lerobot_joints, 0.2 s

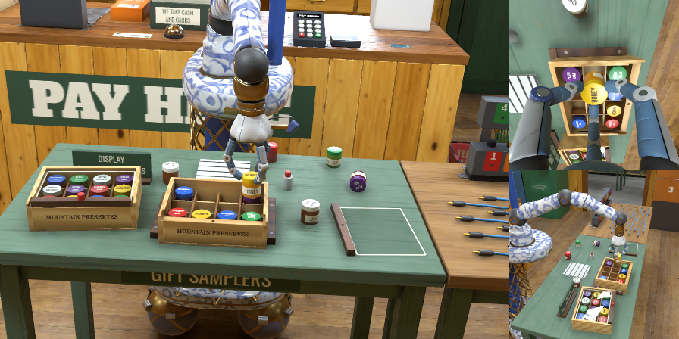R joints -9 60 -2 54 5 65 37, 673 100 133, 0 5 -100, 85 -52 -3, 37, tips 0 -26 146, 23 13 146, -24 14 146. Torso joints 590. Base. Camera 1962 109 760, -90 0 -43, -2 100 4
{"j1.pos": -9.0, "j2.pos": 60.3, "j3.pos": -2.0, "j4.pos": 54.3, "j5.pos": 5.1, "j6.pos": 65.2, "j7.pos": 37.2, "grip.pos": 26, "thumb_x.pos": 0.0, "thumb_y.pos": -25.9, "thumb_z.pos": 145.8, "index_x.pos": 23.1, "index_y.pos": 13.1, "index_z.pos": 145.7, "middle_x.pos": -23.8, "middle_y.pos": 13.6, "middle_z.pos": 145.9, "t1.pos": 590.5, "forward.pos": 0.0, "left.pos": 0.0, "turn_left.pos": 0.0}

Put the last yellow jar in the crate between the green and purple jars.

{"j1.pos": -9.2, "j2.pos": 60.4, "j3.pos": -2.2, "j4.pos": 55.3, "j5.pos": 5.2, "j6.pos": 63.7, "j7.pos": 37.7, "grip.pos": 16, "thumb_x.pos": 0.0, "thumb_y.pos": -17.0, "thumb_z.pos": 142.7, "index_x.pos": 12.1, "index_y.pos": 7.8, "index_z.pos": 141.6, "middle_x.pos": -11.8, "middle_y.pos": 6.5, "middle_z.pos": 141.0, "t1.pos": 590.5, "forward.pos": 0.0, "left.pos": -0.1, "turn_left.pos": 0.0}
